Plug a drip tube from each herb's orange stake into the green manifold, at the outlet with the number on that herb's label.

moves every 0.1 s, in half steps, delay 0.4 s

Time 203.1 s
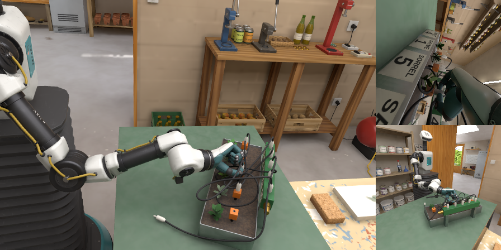C533 R558647425590539481525488596000t513536606i519556608m507545562r490543555l478542551e432643408

Rt505520488i505480487
R498496501t505522486i505479485
Rt504519489i504482488
R498498501t504517490i504484489m500500501r500500501
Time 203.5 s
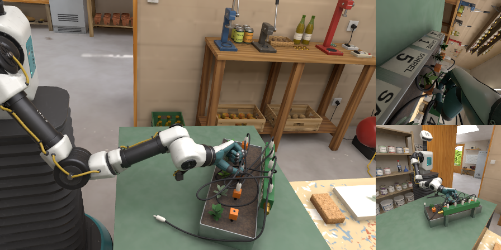C533 R558647425589540478525498597000t515535606i519556608m507545562r490543555l478542551e433643409

R498500501t503508497i502493495m500499505r500500503l501498502
Rt502498500i500505499m499501507r500498507l501497505
Rt502494500i499509500m499499509l501498508
Rt501493500i498510500m500499507l500499506
Rt501494501i498508501r500500502
Rt501496501m500500502r500500502
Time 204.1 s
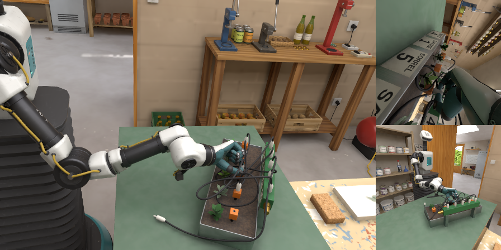C533 R558647425589539478525498597001t516534606i519557607m507545567r490542559l479540553e433643409

R498496501r500500502l500500501
hold
Rr500499501
Ri499500500r500499501
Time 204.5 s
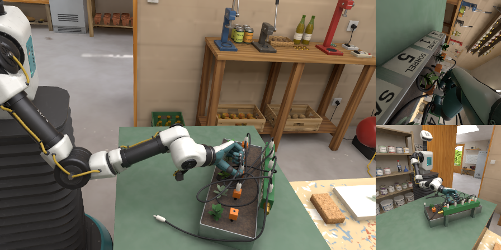C533 R558647425589539478525498597013t517527606i517567608m506544574r490541564l479539559e433643410

R495496503t500500501
R488496505i500499499r500500501
R477494506t500501500i500498500
R469490508i500498500
R461480512
R452468515501500502500
R436458521504500509500
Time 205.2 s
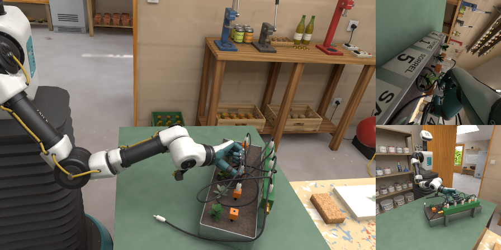C533 R557647425589539478525498597013t518527607i517567607m506544574r490540566l478539560e431644409

R415454528508502523500t500501500
R397458531512504537500
R391464531516504546500
R389476522518504553500
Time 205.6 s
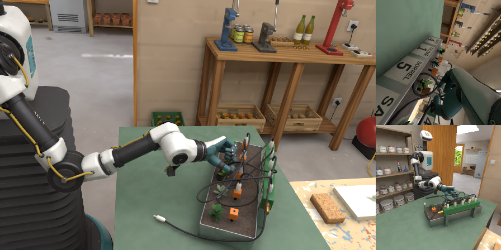C533 R550644427589540478525498597011t518528607i517566608m506544574r490540566l478539560e427646409

R391482510521506558500
R394492492520506560500
R400500477520506562500
R408508465520506560500
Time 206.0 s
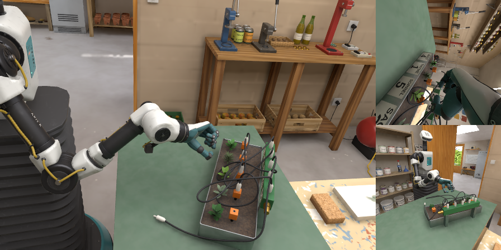C533 R531638433578559480527496596010t518529607i517566608m506544574r490540566l478539560e423649410

R419514456521504558500
R430518448519504556500
R440524441518504553500
R449530433519504551500
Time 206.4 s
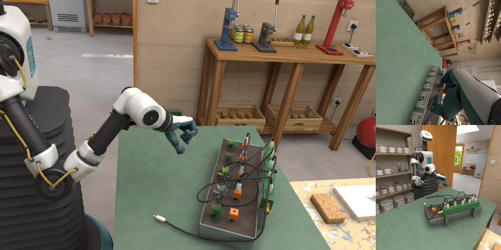C533 R507638432544589489534495594010t518529607i517566608m506544574r490540566l478539560e423644390

R465540419520506552500
R482548403520508554500
R504558399517508549500
R519564406515504542500
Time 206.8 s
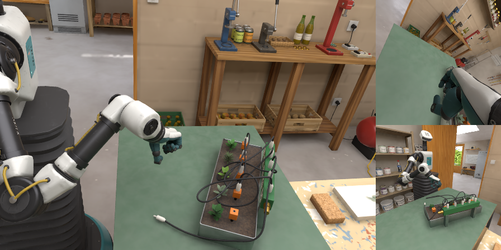C533 R492643421509600500538497593010t518529607i517566608m506544574r490540566l478539560e416621359

R532564426511502528500
R538560447504500514500
R535548466
R527534479
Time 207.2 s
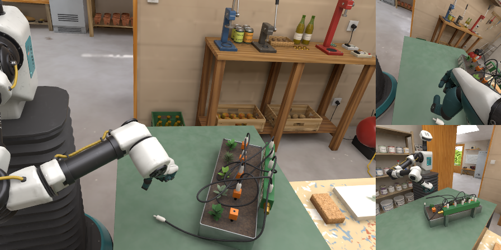C533 R488654403475596513543499590010t518529607i517566608m506544574r490540566l478539560e417615354

R516516488498500499500
R507504496
hold
hold
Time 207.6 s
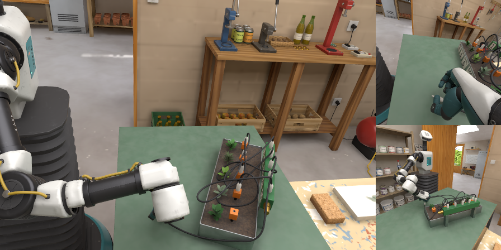C533 R495665393466592517543499590010t518529607i517566608m506544574r490540566l478539560e424623365

hold
R499510504
R498522506500498500500
R498526506
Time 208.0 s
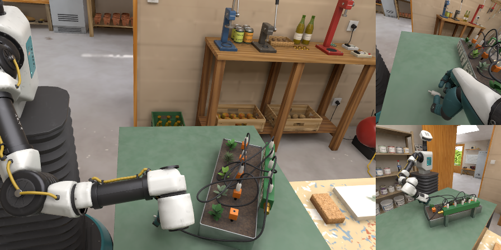C533 R497667391466593517543500590010t518529607i517566608m506544574r490540566l478539560e426624367

R499520504500498500500
R499514502
R498510501
R498506501
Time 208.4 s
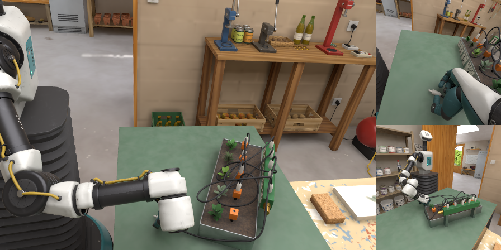C533 R497671392466592516542500591010t518529607i517566608m506544574r490540566l478539560e426626369

R498502501
hold
R498498501
hold
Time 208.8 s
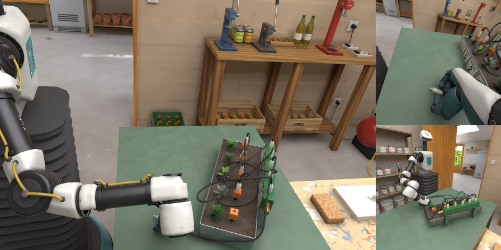C533 R497674392466592516542500591010t518529607i517566608m506544574r490540566l478539560e427627370

Rt499499500
hold
Rt500504500i501495500
hold
Ri501495500
Ri500495500
Rt499502500i500495500
Rt499498500i500495500
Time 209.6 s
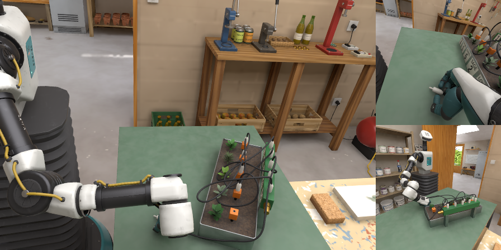C533 R497674392466593516542500591006t518531606i518562608m506544574r490540566l478539560e427627370

Rt500502498i501496498r500500499
Rt501512494i502489493m500500497r500500497l501501498
Rt503520489i504484488
Rt502516492i503487491m500500497r500500497l501501497
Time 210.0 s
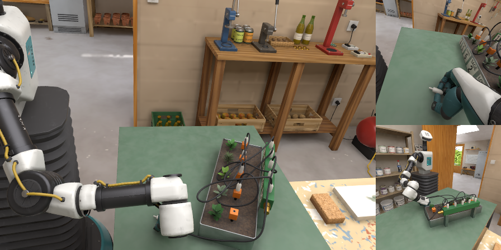C533 R497674392466593516542500591003t518533607i518558608m506544574r490540566l478539560e427627370

Rt501512494i502489494m500500497r500500497
Rt501509496i502491496m500500497l500500498
Rm500500497r500500497l500500498
Rm500500497l500500498
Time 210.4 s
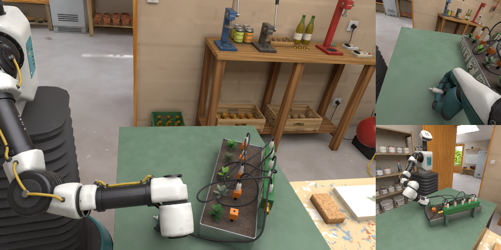C533 R497674392466593516542500591000t518535605i519556607m506544572r490540564l479540558e427627370

hold
R498494501m500500497r500501497l500501498
R498482501497500497500
R498464499493498494500t502509496m500500497l500501498
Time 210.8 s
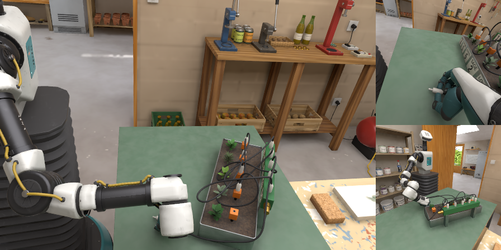C533 R497674392466593516542500591001t517535606i520557608m506544567r490540560l479540555e427627370

R499440498487496486500
R499422498481496478500m500501498r500501499l500501498
R504406499472492467500
R510402501467490461500
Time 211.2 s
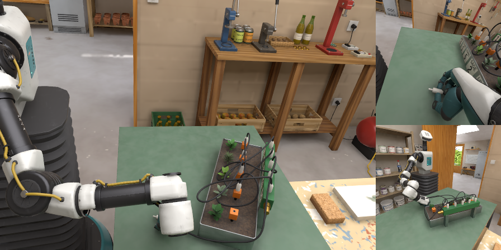C533 R497672392467593515542501591001t517535606i520557608m506544565r490541557l478541553e427627370

R518404501467488457500r499501499
R523408500467488457500
R527412500469486456500
R532416499471486456500
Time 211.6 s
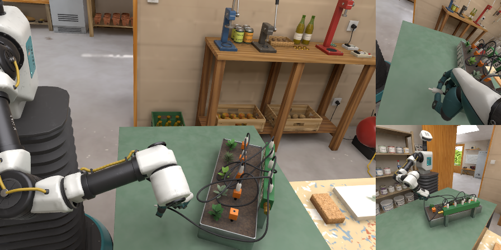C533 R499655390487599496538509592001t518535606i520557608m506545562r490542556l478542551e421618359

R538422498472486452500
R546432499475486451500
R557444498479488450500t503511495i501489494
R570454497482488447500t502510495i500490495
